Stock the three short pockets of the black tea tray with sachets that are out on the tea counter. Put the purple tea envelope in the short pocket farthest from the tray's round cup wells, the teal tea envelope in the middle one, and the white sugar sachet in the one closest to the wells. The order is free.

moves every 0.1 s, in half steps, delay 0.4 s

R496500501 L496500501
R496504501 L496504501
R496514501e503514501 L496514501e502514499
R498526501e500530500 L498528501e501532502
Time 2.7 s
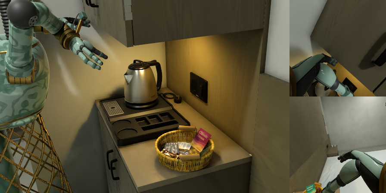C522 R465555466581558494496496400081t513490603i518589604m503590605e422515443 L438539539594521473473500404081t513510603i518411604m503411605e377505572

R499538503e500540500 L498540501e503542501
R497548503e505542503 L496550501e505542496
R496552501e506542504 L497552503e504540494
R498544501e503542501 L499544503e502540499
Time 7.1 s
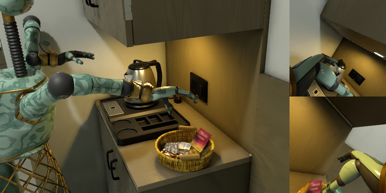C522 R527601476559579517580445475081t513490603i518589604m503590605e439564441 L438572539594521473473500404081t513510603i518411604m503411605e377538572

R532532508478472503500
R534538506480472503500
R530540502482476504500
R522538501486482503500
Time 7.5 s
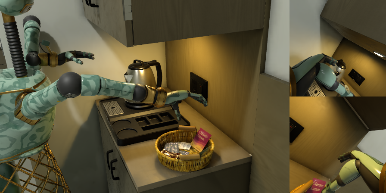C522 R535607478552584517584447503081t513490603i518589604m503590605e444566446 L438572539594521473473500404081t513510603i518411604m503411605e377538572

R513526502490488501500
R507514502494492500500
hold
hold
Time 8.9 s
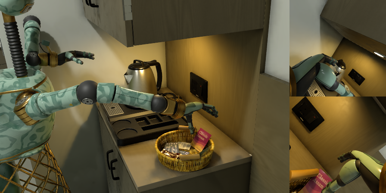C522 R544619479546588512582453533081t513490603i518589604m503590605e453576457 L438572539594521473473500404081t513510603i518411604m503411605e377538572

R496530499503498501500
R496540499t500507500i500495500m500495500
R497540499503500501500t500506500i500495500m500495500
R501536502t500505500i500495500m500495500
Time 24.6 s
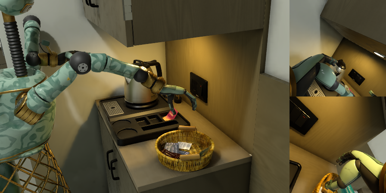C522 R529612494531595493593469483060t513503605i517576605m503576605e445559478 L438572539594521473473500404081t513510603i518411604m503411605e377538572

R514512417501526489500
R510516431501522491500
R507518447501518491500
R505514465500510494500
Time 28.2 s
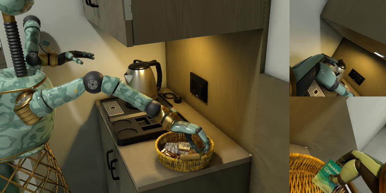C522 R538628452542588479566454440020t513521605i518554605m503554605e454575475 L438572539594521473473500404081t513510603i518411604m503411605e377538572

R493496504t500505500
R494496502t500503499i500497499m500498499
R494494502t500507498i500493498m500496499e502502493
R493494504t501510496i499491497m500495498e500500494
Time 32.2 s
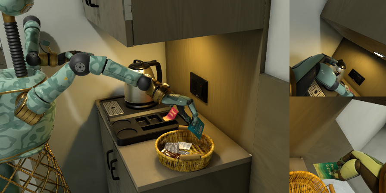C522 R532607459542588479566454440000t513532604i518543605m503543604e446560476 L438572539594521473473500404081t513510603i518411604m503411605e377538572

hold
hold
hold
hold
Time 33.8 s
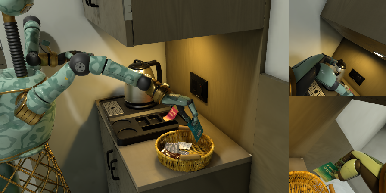C522 R532607459542588479566454440000t513531604i518543606m503543604e446560476 L438572539594521473473500404081t513510603i518411604m503411605e377538572

hold
hold
hold
hold
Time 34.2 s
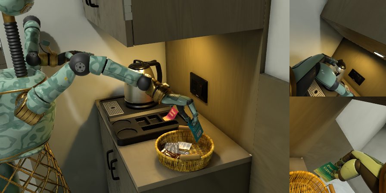C522 R532607459542588479566454440000t513531604i518543606m503543604e446560476 L438572539594521473473500404081t513510603i518411604m503411605e377538572

hold
hold
hold
hold
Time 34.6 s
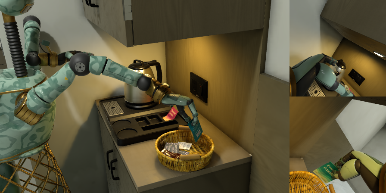C522 R532607459542588479566454440000t513531604i518543606m503543604e446560476 L438572539594521473473500404081t513510603i518411604m503411605e377538572

R492498509498496501500
R487500519497492503500
R482500534497484503500
R478500548496478506500t501500500e485484507
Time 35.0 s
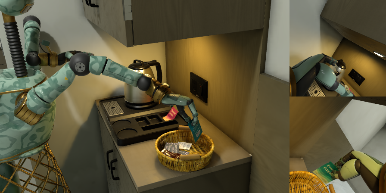C522 R532607459542588479566454440000t512531604i518543606m503543604e446560476 L438572539594521473473500404081t513510603i518411604m503411605e377538572

R474502560494472508500e483482506
R470502567495468510500
R467502570495466510500
R467502570495466510500
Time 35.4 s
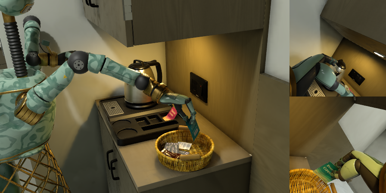C522 R531607463542589480570454445000t512531604i518543606m503543604e444557478 L438572539594521473473500404081t513510603i518411604m503411605e377538572

R469502570495466510500t500501500
R469504572493466511500
R467506572493466511500
R466508575495468510500m500500501
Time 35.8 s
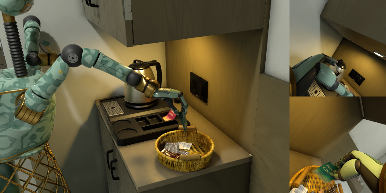C522 R525607478540591485584458466000t513531604i518543606m503543604e439552480 L438572539594521473473500404081t513510603i518411604m503411605e377538572

R464514580495468510500
R462518582497470509500e502504512
R464522582496476508500e505508520
R466526579497482505500e502514531
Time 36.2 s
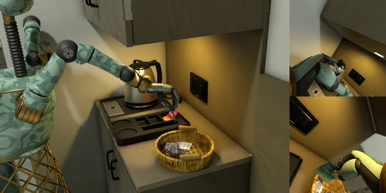C522 R518608494535593490593464491000t513531605i518543606m503543604e435550483 L438572539594521473473500404081t513510603i518411604m503411605e377538572

R466526575499488504500
R469524565499492503500
R476520553
R480516541e506516519
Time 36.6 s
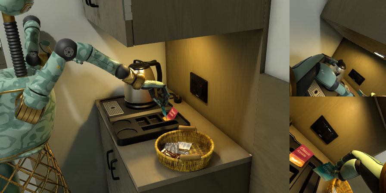C522 R510612512531595494595470513000t513531605i518543605m503543605e434550487 L438572540594521473473500404081t513510603i518411604m503411605e377538572

R487512525e512512504
R494506513e511508501
Re506504500
hold
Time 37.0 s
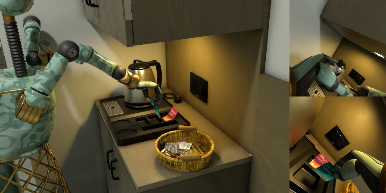C522 R504617527529595494594472519000t513531605i518543605m503543605e433553495 L438572540594521473473500404081t513510603i518411604m503411605e377538572

hold
R497500499
hold
hold
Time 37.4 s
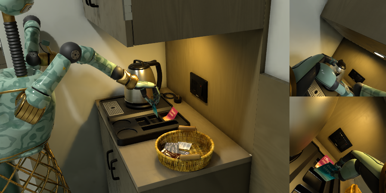C522 R503619531529595495594472519000t513531605i518543605m503543605e434554496 L438572540594521473473500404081t513510603i518411604m503411605e377538572

R499500496
hold
hold
hold
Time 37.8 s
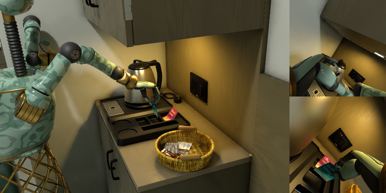C522 R503619531529596495594472519000t513531605i518543605m503543605e434554496 L438572540594521473473500404081t513510603i518411604m503411605e377538572

hold
R492506496
R485512492
R480516490e501500497
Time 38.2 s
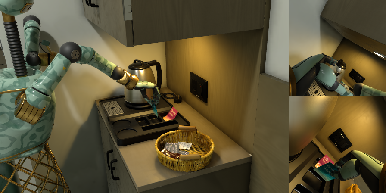C522 R503619531529596495594472519000t513531605i518543605m503543605e434554496 L438572540594521473473500404081t513510603i518411604m503411605e377538572

R477522489e508502491
R480524492
R485524494
R495520497499500504500
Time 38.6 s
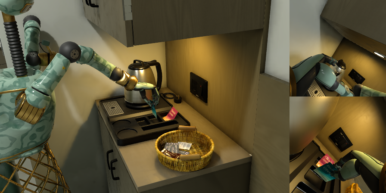C522 R501621530529596495594472519000t513531605i518543605m503543605e433554496 L438572540594521473473500404081t513510603i518411604m503411605e377538572

R506514500498500507500
R518508504496500512500
R526506508494500519500
R528506509492500522500
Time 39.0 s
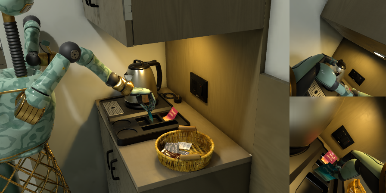C522 R498626529529595495594472519000t513531605i518543605m503543605e433554496 L438572540594521473473500404081t513510603i518411604m503411605e377538572

R528510507492500522500
R521510506494498519500
R511510502496498514500
R504504499
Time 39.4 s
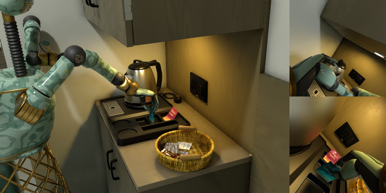C522 R501628530520598492596482520000t513531605i518543605m503543605e438558495 L438572540594521473473500404081t513510603i518411604m503411605e377538572

R499500498
hold
hold
hold
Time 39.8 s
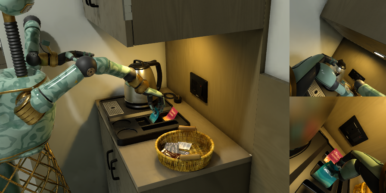C522 R506630531505599487598498520000t513531605i518543605m503543605e446567492 L438572540594521473473500404081t513510603i518411604m503411605e377538572

R497498499
R497496499t500493501i500508502m500509502
R497492499t500479501i500524502m500523502
R497486499t500470500i500534500m500531500
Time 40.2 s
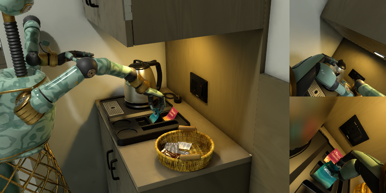C522 R506630531505599487598498520000t513531605i518543605m503543605e446567492 L438572540594521473473500404081t513510603i518411604m503411605e377538572

R497480499t500474499i499526499m500524499
R497474499i499517498m500518498
R497464497
R498456494500502500500i500504499
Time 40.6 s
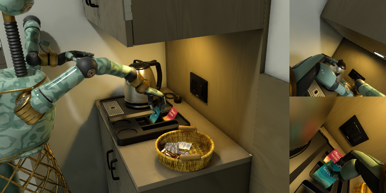C522 R506629531505599487598498520013t513525605i518550607m503551607e446567492 L438572540594521473473500404081t513510603i518411604m503411605e377538572

R505454484502506499500
R510456467504512501500
R519464445506520500500
R528476427508526499500
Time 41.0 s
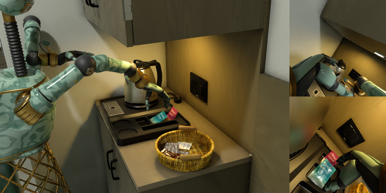C522 R506624531505599487598498521065t512500605i517578606m503578606e445565491 L438572540594521473473500404081t513510603i518411604m503411605e377538572

R534486414508530499500
R536492408508532499500
R538496405510534499500
R538500405510532499500
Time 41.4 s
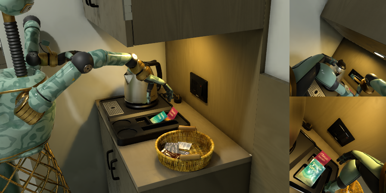C522 R509614525504599490599497511068t513499604i518580605m503580605e445561487 L438572540594521473473500404081t513510603i518411604m503411605e377538572

R536506406508530499500
R533512409506526498500
R526524421506520498500e521532468
R521536438504516499500
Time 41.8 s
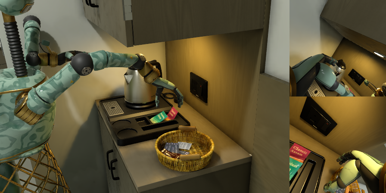C522 R518612505502600497599497487068t513499604i518580605m503580605e447561478 L438572540594521473473500404081t513510603i518411604m503411605e377538572

R514546459502510499500
R508548478
R502542493499502498500
R497532503
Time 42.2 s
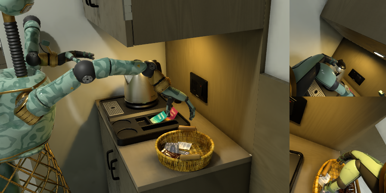C522 R526615485503600503595498467068t513499604i518580605m503580605e450565470 L438572539594521473473500404081t513510603i518411604m503411605e377538572

R495516504
R496506501500500500500
hold
hold
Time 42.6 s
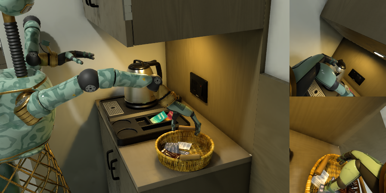C522 R529625479503600504593499463068t513499604i518580605m503580605e453571468 L438572539594521473473500404081t513510603i518411604m503411605e377538572

R496498501
hold
hold
R495506504
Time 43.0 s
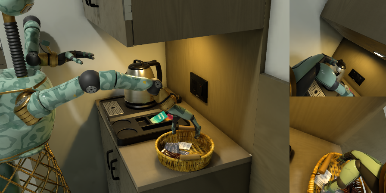C522 R529628479503600504593499462068t513499604i518580605m503580605e453572468 L438572539594521473473500404081t513510603i518411604m503411605e377538572

R494516506
R494528506
R494536508
R494536506
R495530504
R497522503
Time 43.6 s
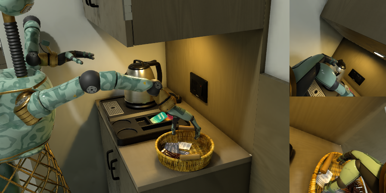C522 R528630480503600504593499462068t513499604i518580605m503580605e453572469 L438572539594521473473500404081t513510603i518411604m503411605e377538572

R496514501
R496508499
hold
hold
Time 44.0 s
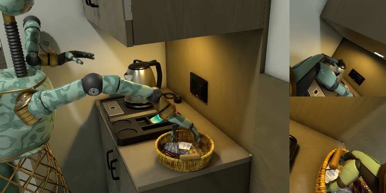C522 R528637481503600504593499463068t513499604i518580605m503580605e455575471 L438572539594521473473500404081t513510603i518411604m503411605e377538572

hold
hold
Rt500504500i500496500m500496500
R499502498t500505500i500495500m500495500
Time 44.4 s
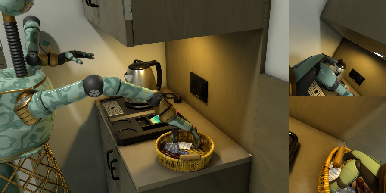C522 R528639481503600504593498462068t513499604i518580605m503580605e455576471 L438572539594521473473500404081t513510603i518411604m503411605e377538572

R503502497t500505500
R503502497t500505500i500495500m500495500
R502502499499500498500t500505500i500495500m500495500
R500502500t500505500i500495500m500495500
R500502500t500505500i500495500m500495500
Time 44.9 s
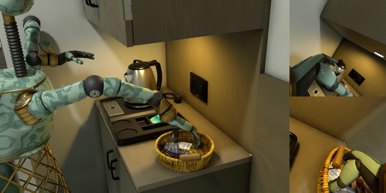C522 R529639481503600504593498463062t513502604i518576605m503577605e455577471 L438572539594521473473500404081t513510603i518411604m503411605e377538572

R501502497t500506500i500495500m500495500
Ri500495500m500495500
Rt500506500i500495500m500495500
R498502501i500495500m500495500
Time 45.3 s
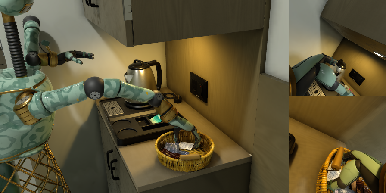C522 R530639481504600504593498463054t512505604i517570605m504571605e456578471 L438572539594521473473500404081t513510603i518411604m503411605e377538572

Rt500506500i500495500m500495500
Ri500495500m500495500
Rt500505500i500495500m500495500
Rt500506500i500494500m500495500
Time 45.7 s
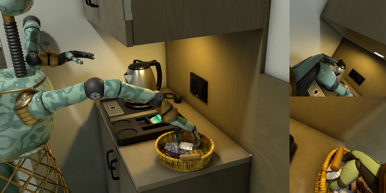C522 R530639480504600504593498463045t512508604i517565605m504566605e456579471 L438572539594521473473500404081t513510603i518411604m503411605e377538572

Ri500494500m500495500
Rt500506500i500494500m500495500
Ri500494500m500495500
Rt500506500i500494500m500495500
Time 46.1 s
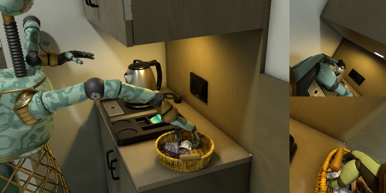C522 R530639480504600504593498463037t512510604i517559605m504560605e456579471 L438572539594521473473500404081t513510603i518411604m503411605e377538572

Rt500506500i500494500m500495500
Rt500506500m500495500
Rt500506500m500495500
Rt500507500
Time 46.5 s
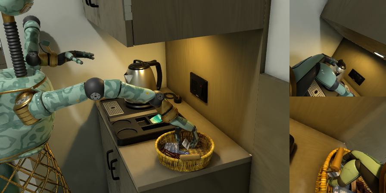C522 R530639480504600504593498463027t512514604i517552606m504554605e456579471 L438572540594521473473500404081t513510603i518411604m503411605e377538572

R497502499t500507500
R497496499t500508500
R497488499t500508500
R494474496499500496500t500507500
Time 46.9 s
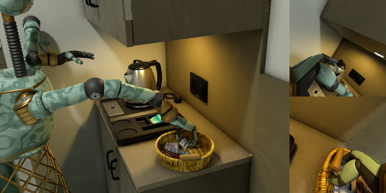C522 R530639480504600504593498463018t512517605i517547606m504549605e456579471 L438572540594521473473500404081t513510603i518411604m503411605e377538572

R491460492497500491500t500507500
R489444491495500485500t500505499i500496499m500498500e484456491
R487434492492500482500i500499500m500499500
R489428493491500480500t500501500
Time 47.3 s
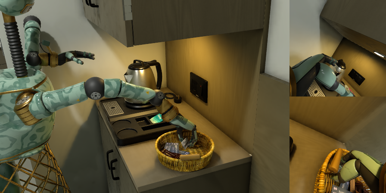C522 R531638480504600504593498463008t512526605i517547606m504547605e456578471 L439572539594521473473500404081t513510603i518411604m503411605e377538572

R492428496490500478500
R494450500493500485500m500501500
R494474502497500492500
hold
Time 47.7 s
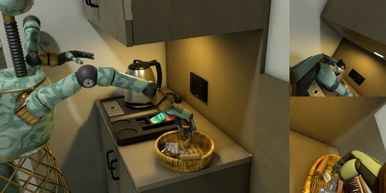C522 R529625478516599499592485463001t513532604i517545605m504546605e451567469 L438572539594521473473500404081t513510603i518411604m503411605e377538572

R498498501
hold
hold
hold
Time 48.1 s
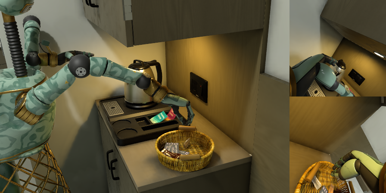C522 R529615477526597495590475464002t513532605i517546606m504547605e447560471 L438572539594521473473500404081t513510603i518411604m503411605e377538572

hold
hold
R494498502
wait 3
R497510503502504499500t500493500i500508500m500508500
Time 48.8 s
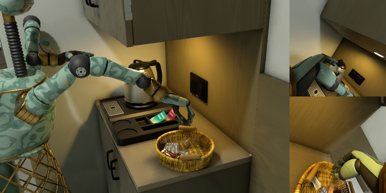C522 R529615477525597495590475464002t513532605i517546606m504547605e447560471 L438572539594521473473500404081t513510603i518411604m503411605e377538572

R497524503506508500500t500487500i500514500m500513500
R497542503512512498500
R499556503516516499500e518530511
R497562503516516499500e520534510
R497558503512512498500
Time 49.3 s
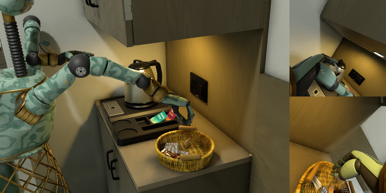C522 R529616478526597496589475462004t513531605i517547606m504548605e447560472 L438572539594521473473500404081t513510603i518411604m503411605e377538572

R497548503508506499500
R496538501504504499500
R496528499
R494518502
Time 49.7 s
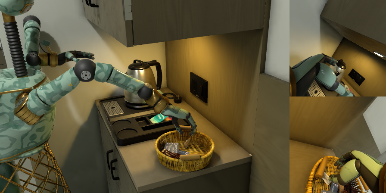C522 R529628478526596504584479450028t512519605i517560606m504560605e450565474 L438572539594521473473500404081t513510603i518411604m503411605e377538572

R496508499
hold
hold
hold
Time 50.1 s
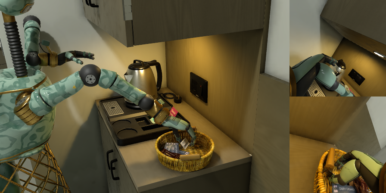C522 R529637479527596506582480447028t512519605i517560606m504560605e452570478 L438572539594521473473500404081t513510603i518411604m503411605e377538572

hold
Rt500507500i500494500m500495500
hold
R498500501t500507500i500494500m500495500
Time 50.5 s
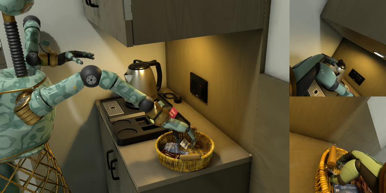C522 R529638479527596506582480447028t512519605i517560606m504560605e452570478 L438572539594521473473500404081t513510603i518411604m503411605e377538572

Rt500506500i500494500m500495500
Rt500505500i500494500m500495500
Rt500505500i500494500m500495500
Rt500504500m500494500
